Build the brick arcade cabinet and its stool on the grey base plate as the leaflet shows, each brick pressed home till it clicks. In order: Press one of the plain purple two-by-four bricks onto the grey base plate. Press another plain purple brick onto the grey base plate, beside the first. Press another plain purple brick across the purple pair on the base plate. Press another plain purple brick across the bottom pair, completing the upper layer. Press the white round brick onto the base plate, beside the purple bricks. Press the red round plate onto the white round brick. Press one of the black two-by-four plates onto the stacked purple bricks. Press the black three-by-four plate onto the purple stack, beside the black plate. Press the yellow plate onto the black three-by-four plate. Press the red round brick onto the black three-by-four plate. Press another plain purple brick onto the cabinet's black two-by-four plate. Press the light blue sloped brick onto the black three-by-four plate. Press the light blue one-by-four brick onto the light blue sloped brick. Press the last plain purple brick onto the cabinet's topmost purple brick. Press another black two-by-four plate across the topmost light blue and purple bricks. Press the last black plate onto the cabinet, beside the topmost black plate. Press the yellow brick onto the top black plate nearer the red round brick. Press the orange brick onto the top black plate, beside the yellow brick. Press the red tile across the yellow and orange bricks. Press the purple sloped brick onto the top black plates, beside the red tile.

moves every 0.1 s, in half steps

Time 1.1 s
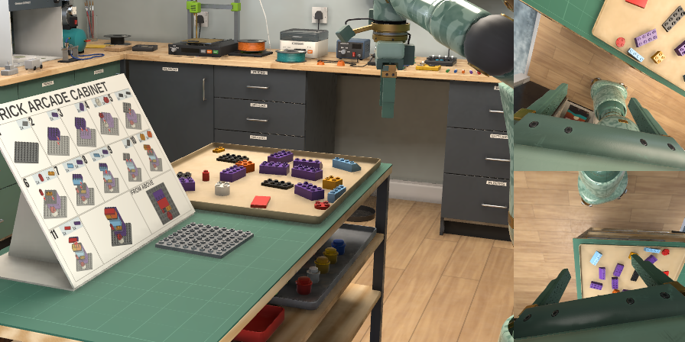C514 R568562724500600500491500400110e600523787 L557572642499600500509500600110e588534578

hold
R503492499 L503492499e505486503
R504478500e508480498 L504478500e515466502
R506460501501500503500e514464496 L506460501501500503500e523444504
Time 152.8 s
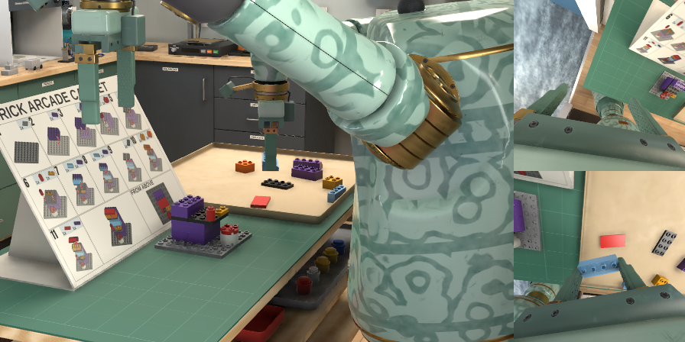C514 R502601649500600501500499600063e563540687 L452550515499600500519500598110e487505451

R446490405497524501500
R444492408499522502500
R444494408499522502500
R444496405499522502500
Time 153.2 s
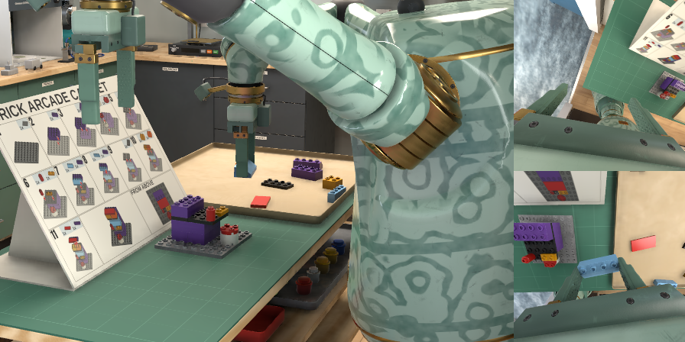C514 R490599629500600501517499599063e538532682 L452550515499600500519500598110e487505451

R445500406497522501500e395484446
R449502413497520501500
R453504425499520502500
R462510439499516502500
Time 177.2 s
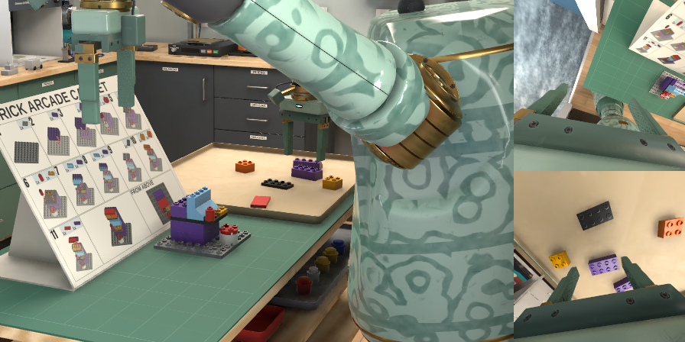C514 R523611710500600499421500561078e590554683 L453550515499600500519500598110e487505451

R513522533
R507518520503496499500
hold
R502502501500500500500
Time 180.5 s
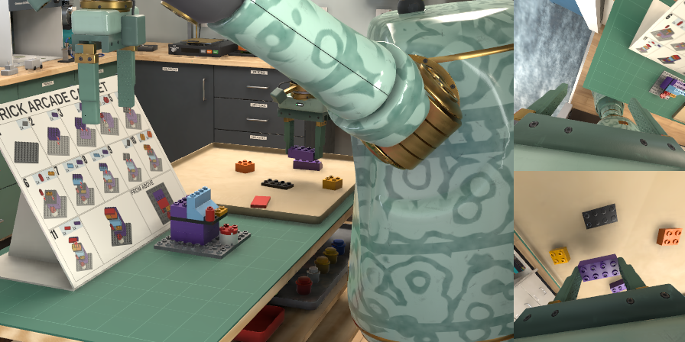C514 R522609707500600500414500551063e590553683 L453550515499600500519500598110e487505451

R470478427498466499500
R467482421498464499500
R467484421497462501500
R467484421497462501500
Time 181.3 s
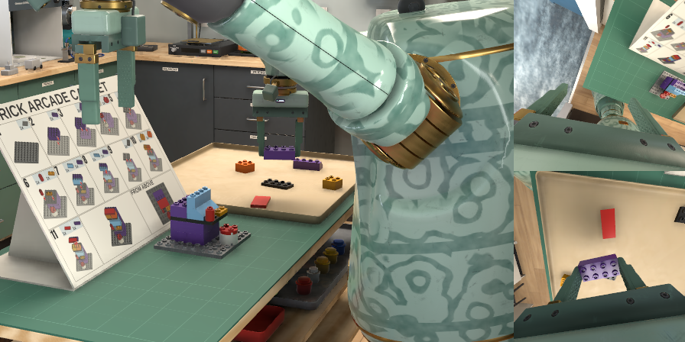C514 R507602674500600500400500499063e579547686 L453550515499600500519500598110e487505451

R463484423499462502500
R463484423499464502500
R463482423497464501500
R461482424498462499500e427468499 Le499500502
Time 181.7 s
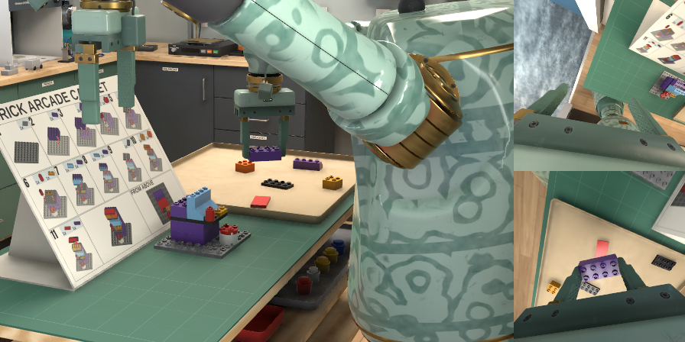C514 R499598658500600500404500472063e566543687 L453550515499600500519500598110e487505451

R460484426500462500500e422464495
R459484428499464502500
R459484428499464502500
R457486427499464502500
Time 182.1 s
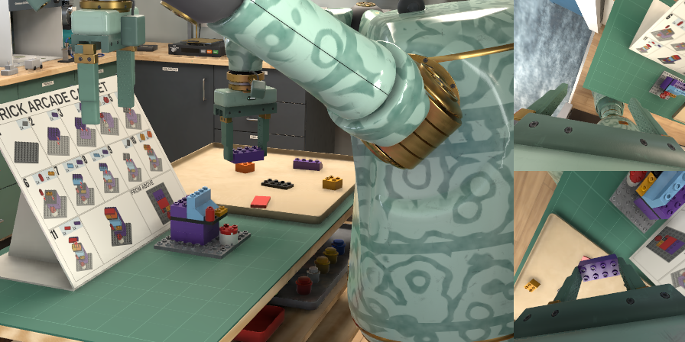C514 R490595642500600500415500447063e548536685 L453550515499600500519500598110e487505451

R455488426497462501500
R454492427497462501500
R455496430500464500500
R452500431499464502500
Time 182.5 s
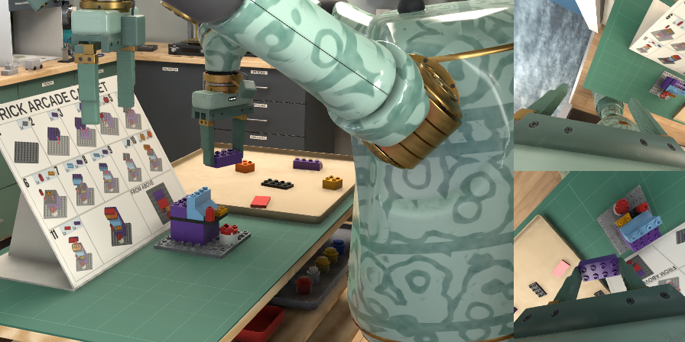C514 R481593627500600500433500426063e530532679 L452550515499600500519500598110e487505451

R453500429499464502500
R456504436499466502500
R461506443499470502500
R470508453499474502500e456494463
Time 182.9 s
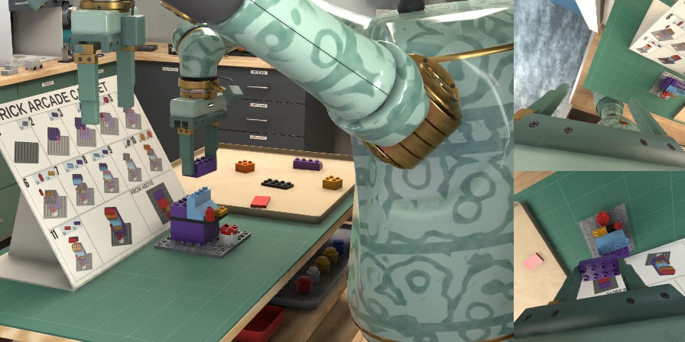C514 R471594613500600500454500411063e516530669 L452550515499600500519500598110e487505451

R475512463499480502500
R483514477499488502500
R491514488
R497508494500498500500
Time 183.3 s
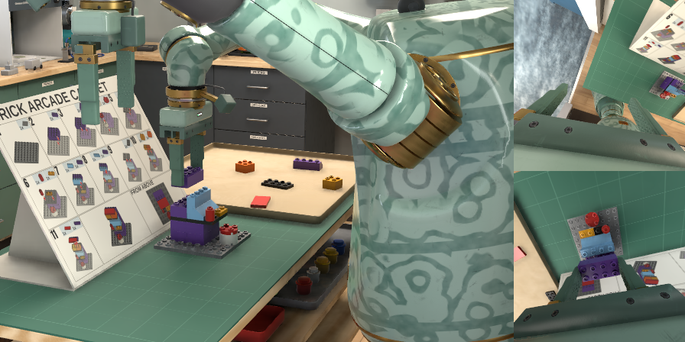C514 R467597607500600499463499407063e511531664 L452551515499600500519500598110e487505451

hold
R502500501
hold
hold
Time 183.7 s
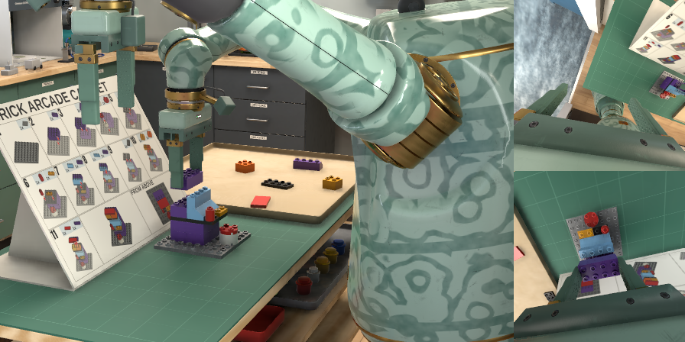C514 R467598607500600500464500407063e510531664 L452550515499600500519500598110e487505451

hold
R500504500
R497510501
R497516501
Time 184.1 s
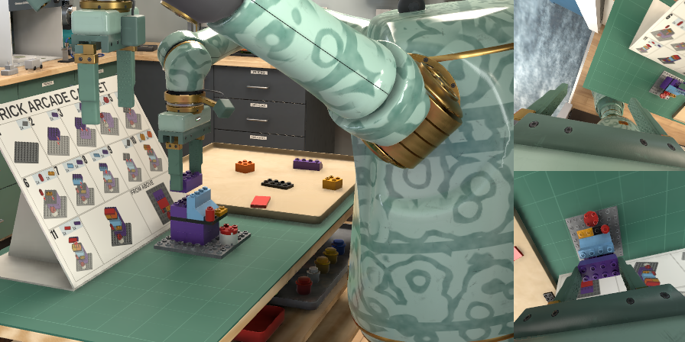C514 R467599607500600500464500407063e510532664 L452550515499600500519500598110e487505451

R500518500
R503518499
R503518499
R503514499
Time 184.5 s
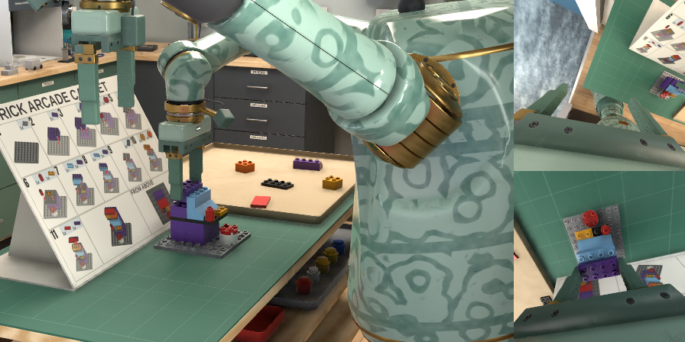C514 R467604607500600500464500407063e509534664 L452550515499600500519500598110e487505451

R500508500
R500504500
R503504499
R503504499
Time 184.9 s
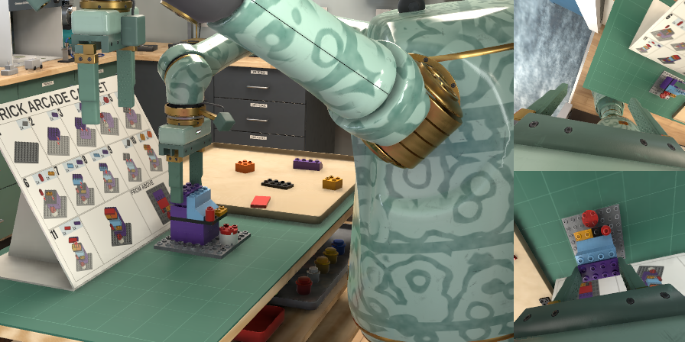C514 R467605607500600500464500407063e509534664 L453550515499600500519500598110e487505451

hold
hold
R500510500499500502500
R500520500
R500528500
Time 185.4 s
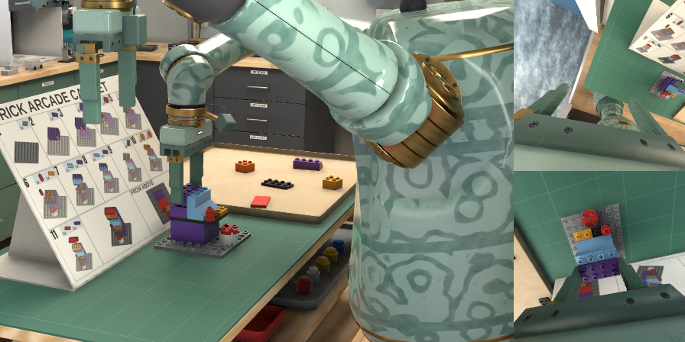C514 R467605607498600500464499407063e509535664 L453550515499600500519500598110e487505451

R500534500
hold
hold
R500516500
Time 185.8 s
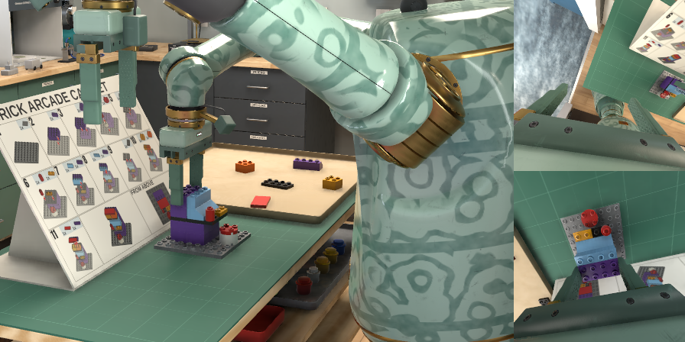C514 R467605607499600500464500407063e509535664 L453550515499600500519500598110e486505451

R500504500
R500502500
hold
R503502499
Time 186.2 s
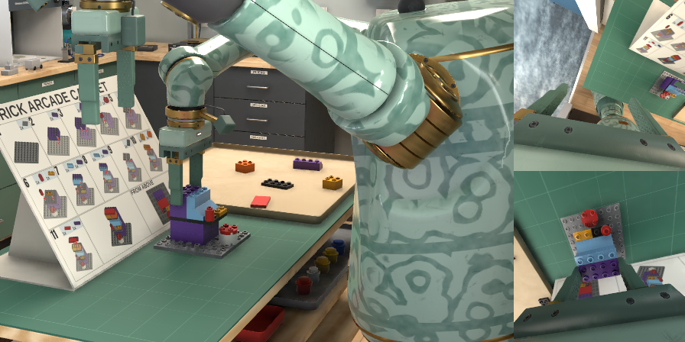C514 R467605607499600500464500407063e509535664 L453550515499600500519500598110e487505451

hold
R503502499498500499510
R501502498498500499508
hold
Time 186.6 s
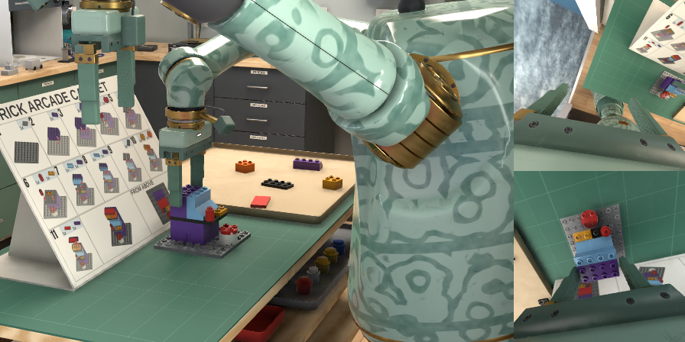C514 R467606607499600500464500407071e509535664 L452550515499600500519500598110e487505451

hold
R502496501
R502484501
R502472501
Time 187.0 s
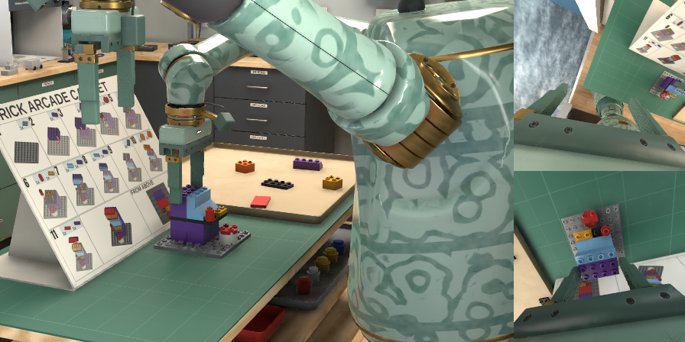C514 R467604607499600499464499407071e509535664 L452550515499600500519500598110e487505451

R507460508500504500500
R514454520502508501500
R526464536500520500500
R535478552500530500507
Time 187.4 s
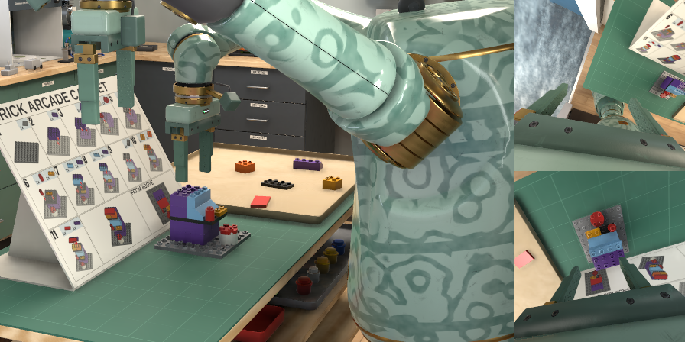C514 R471596612499600499454499411071e514530668 L452550515499600500519500598110e487505451

R539490560500536500500
R539496560500538500500
R539500560501538498500
R537500560501536498500
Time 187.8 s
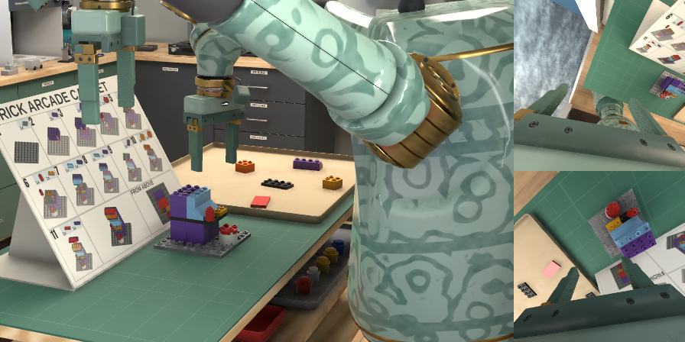C514 R479595625499600500431499427078e527532677 L452550515499600500519500598110e487505451

R537498560501536498500
R537500560500536500500
R534506561500536500500
R534512561501538498500
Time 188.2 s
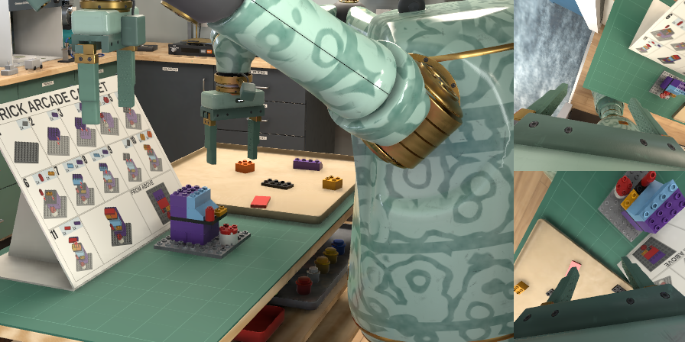C514 R486596639499600500414499448078e542535683 L453550515499600500519500598110e487505451

R533516563501538498500
R533516563500536500500
R530516564500536500500
R530516564501536498500
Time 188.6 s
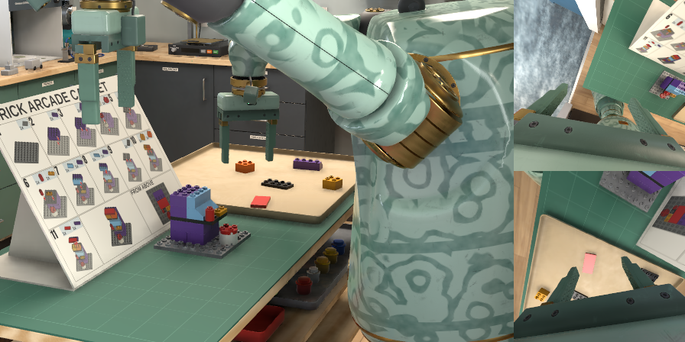C514 R493599652499600499403499474078e556540687 L453550515499600500519500598110e487505451

R528518564503536499500
R528518564503538499500
R527516566500538500500
R526516568500536500500
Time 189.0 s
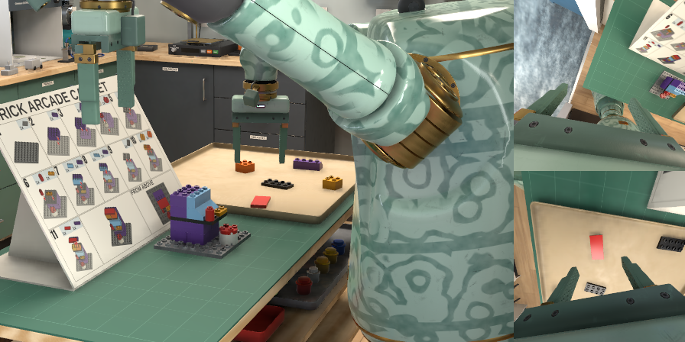C514 R499603667499600500400499501078e567544687 L453550515499600500519500598110e487505451

R524516567501536498500
R522516566501536498500
R522516566500538500500
R522518566502536501500
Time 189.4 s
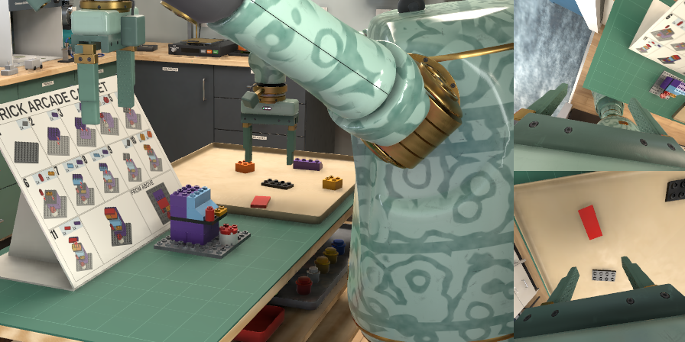C514 R504607681500600499404500529078e575546687 L452550515499600500519500598110e487505451

R520520562503534499500
R517520554501530498500e516510496
R515520546500524500500e514510496
R511520537502520501500e508506498
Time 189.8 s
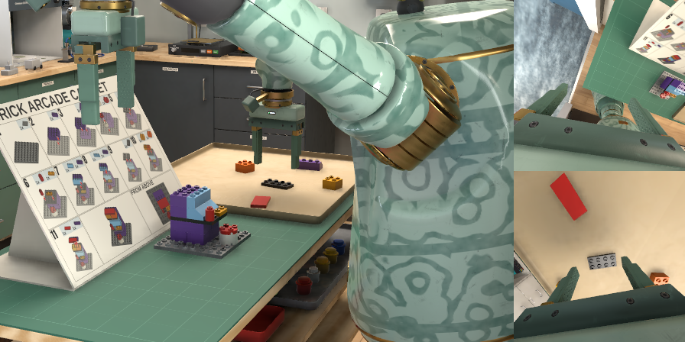C514 R507612692500600500412500548078e579548686 L452550515499600500519500598110e487505451

R508518523502512501500e503502499
R505516515500506500500e500500500
Re498500499
hold
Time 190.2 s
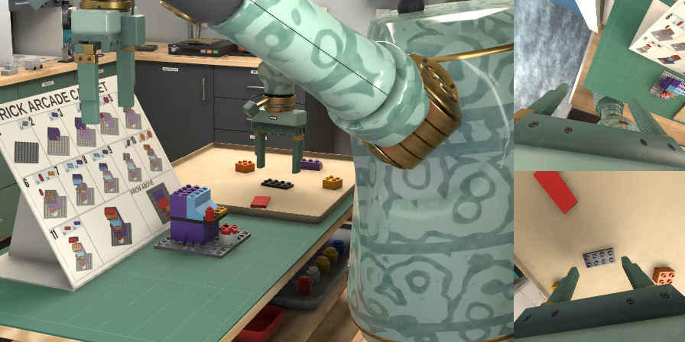C514 R508614695500600500415500552078e579548686 L452550515499600500519500598110e487505451

hold
R501500498
R501502498
R501508498
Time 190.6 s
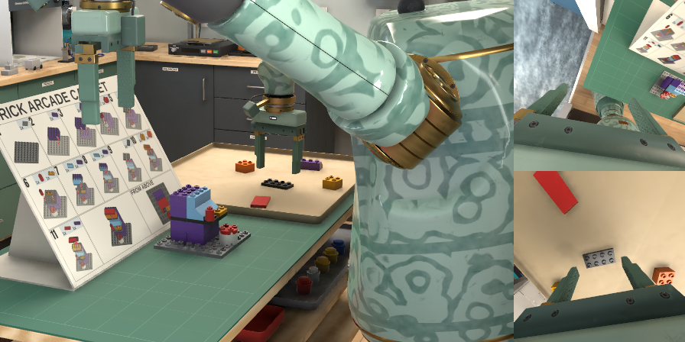C514 R508615695500600500414500552078e579548686 L452550515499600500519500598110e487505451

R499516497
R499526497
R498530499
R500526500
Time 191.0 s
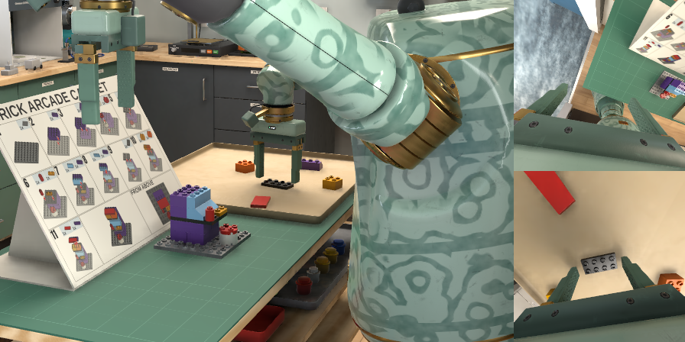C514 R508621694500600500414500552078e578548686 L452550515499600500519500598110e487505451

R502518501
R503510499
R501504498
hold
hold
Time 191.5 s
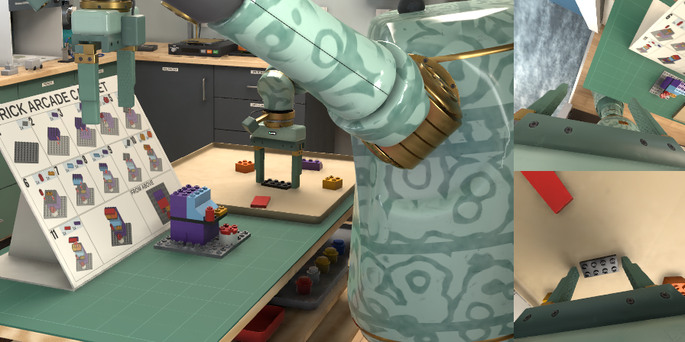C514 R508623694500600500414500552078e577548686 L453550515499600500519500598110e487505451

R500500500501500503460
R500500500501500503460
R502498501500500500460
R503498499498500499490
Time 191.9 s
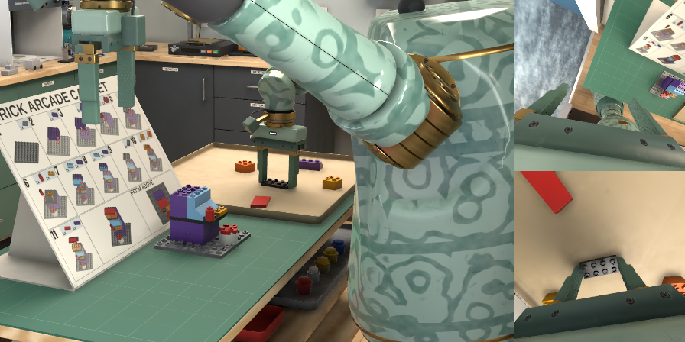C514 R508623694499600500414499552063e578548686 L453550515499600500519500598110e487505451

R501498498500500500490
R500490500500500500490
R500478500
R500460500
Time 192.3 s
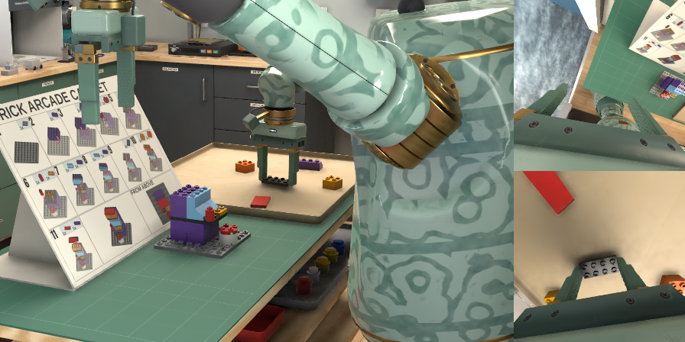C514 R508620694499600500414500552063e578548686 L453550515499600500519500598110e487505451

R500450500
R500464500
hold
hold
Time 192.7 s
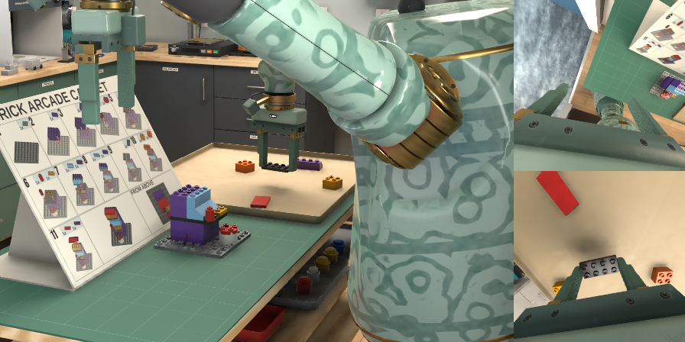C514 R508614694499600500414500552063e579548686 L453550515499600500519500598110e487505451

hold
R500488493
R497478482
R491472463
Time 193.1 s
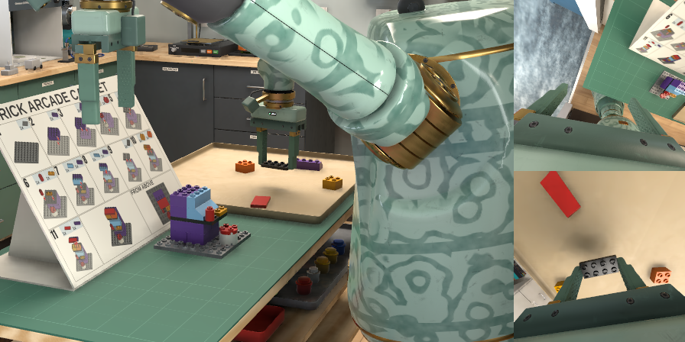C514 R507611693499600500414499552063e579548686 L453550515499600500519500598110e487505451

R485472445500498500500
R478470425500496500500
R473472411500494500500
R470474404500494500500
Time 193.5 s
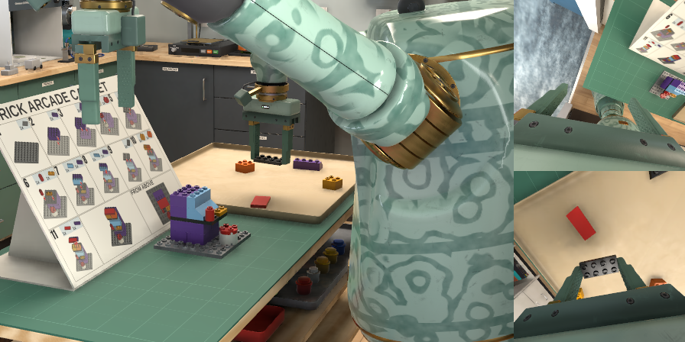C514 R503605678499600501413499549063e575546687 L453550515499600500519500598110e487505451

R471474402498494499500
R470474404
R468474403499496502500e431470500 Le499500502
R465474404499494502500
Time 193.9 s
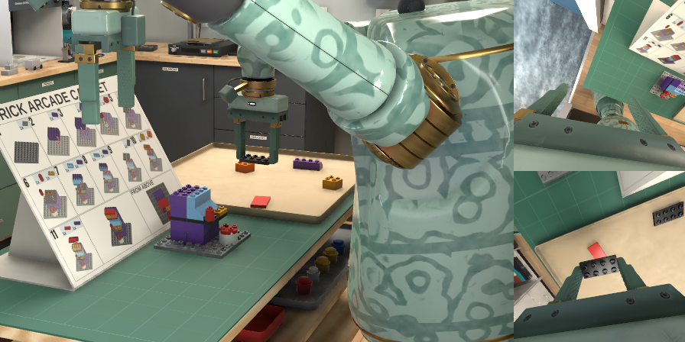C514 R496600657499600501411499546063e562542687 L453550515499600500519500598110e487505451

R463474405499494502500
R461476404498494499500
R460476405499494502500
R457484406499494502500
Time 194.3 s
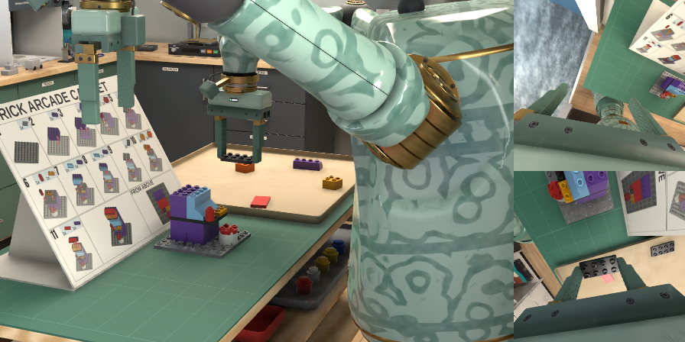C514 R488595637499600501409498542063e543535684 L452550515499600500519500598110e487505451

R455494405
R453500406497496501500
R451500409499494502500
R452502415499494502500e417490443
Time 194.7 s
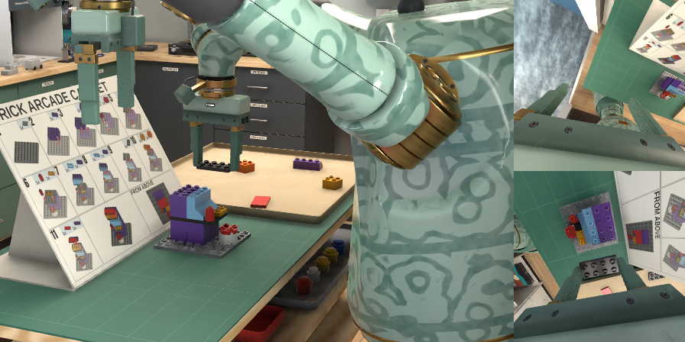C514 R478594617499600501408499539063e522533674 L452550515499600500519500598110e487505451

R459504423499496502500
R466510439499496502500
R472514452
R482516471
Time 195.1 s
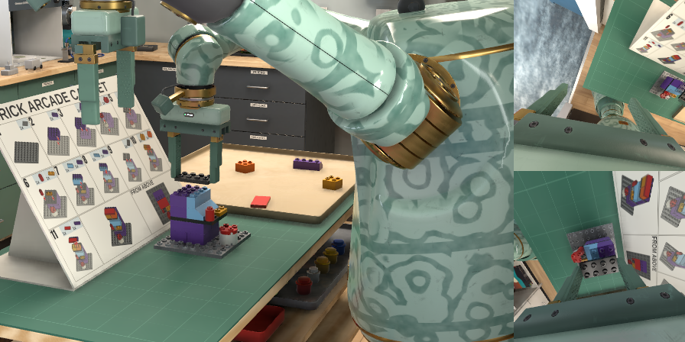C514 R470596603498600501407498536063e509532664 L452550515499600500519500598110e487505451

R490516485
hold
hold
hold
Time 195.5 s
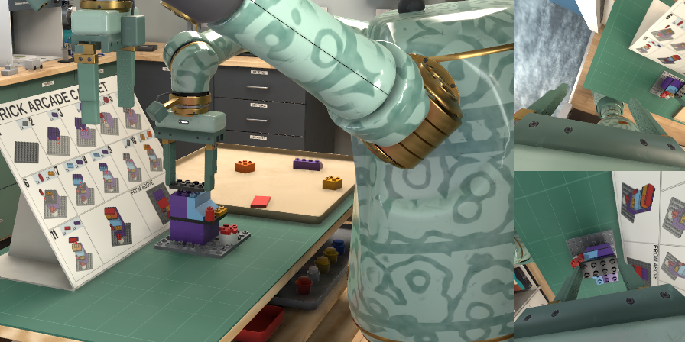C514 R469598601498600501407498536063e508534662 L452550515499600500519500598110e487505451

R502504501
R503508502
R503508502
R502506501
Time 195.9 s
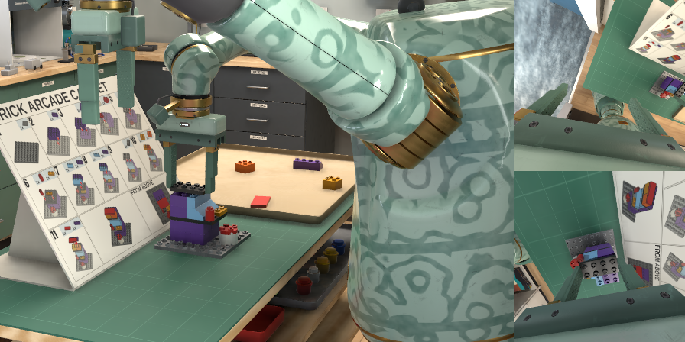C514 R469600602498600501407498536063e508534662 L452550515499600500519500598110e487505451

R500506500
R501506498
R501504498498500499500
hold
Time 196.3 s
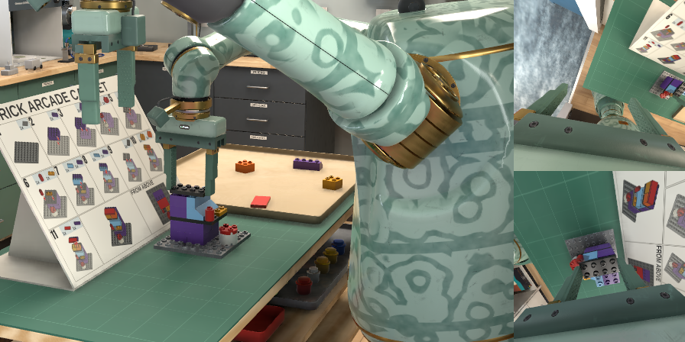C514 R469601602498600500407498536063e508535662 L453550515499600500519500598110e487505451

R502502501
hold
R502504501
R500510500
R500516500
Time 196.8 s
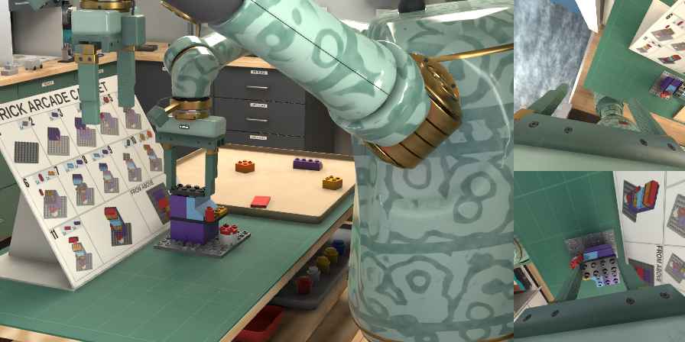C514 R469601602498600500407498536063e508535663 L453550515499600500519500598110e487505451

R500522500
R502528501501500498500
R502524501
R502522501
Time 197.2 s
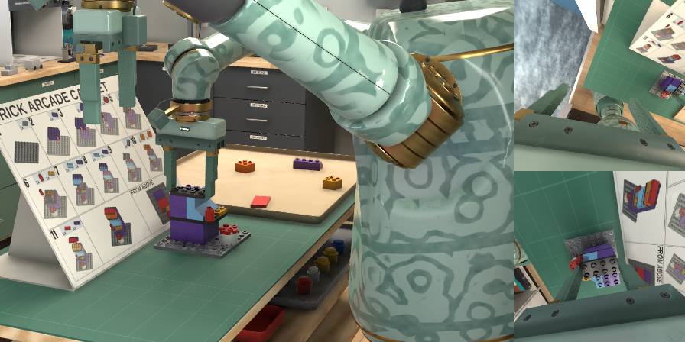C514 R469601602498600500407498536063e508536662 L453550515499600500519500598110e487505451

R502514501
R502504501
R502502501
hold
hold
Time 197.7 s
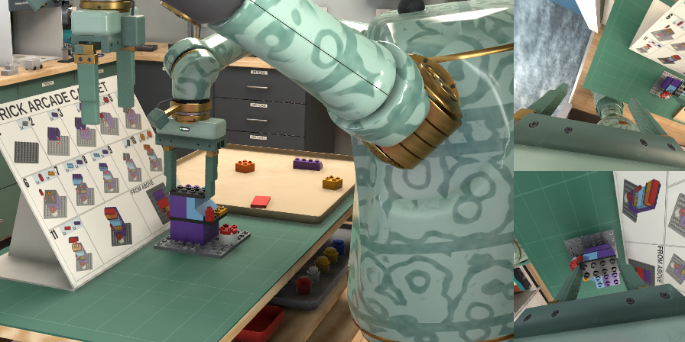C514 R469601602498600500407498536063e508536662 L453550515499600500519500598110e487505451

hold
R500502500501500498510
R500502500501500498507
hold
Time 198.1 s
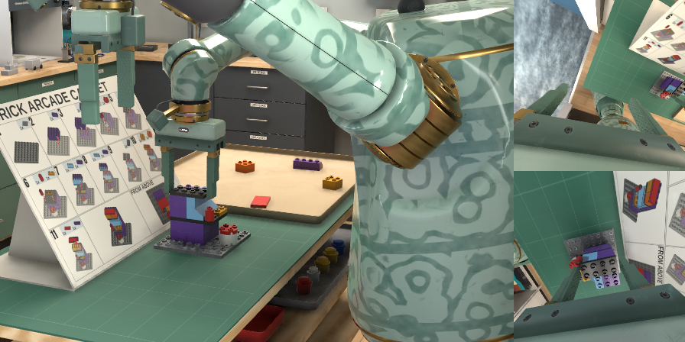C514 R469602602499600501407498536070e507536662 L452550515499600500519500598110e487505451

R503498499
R503496499
R500484500
R501472503
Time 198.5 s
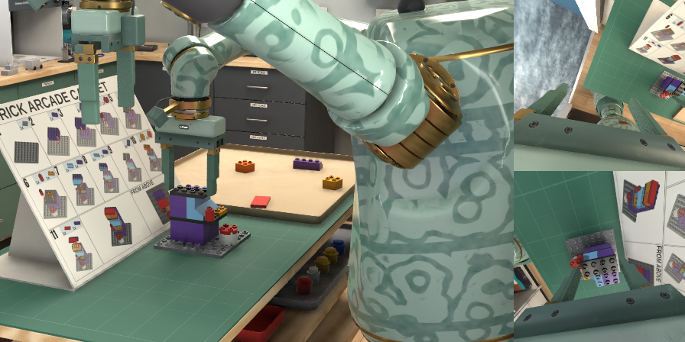C514 R469600602499600501407498536070e507535662 L452550515499600500519500598110e487505451

R504468509500508500500
R506474517500516500500
R506480526500526500500
R507488532500534500508
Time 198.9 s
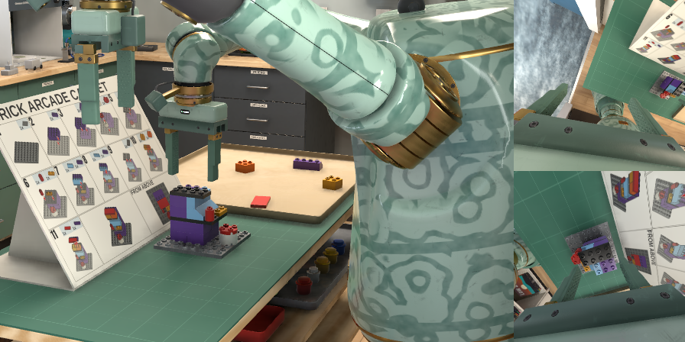C514 R470595606499600501413499550070e511532665 L452550515499600500519500598110e487505451

R507492532500538500500
R507494532500538500500
R507496532500540500500
R507498532502538501500
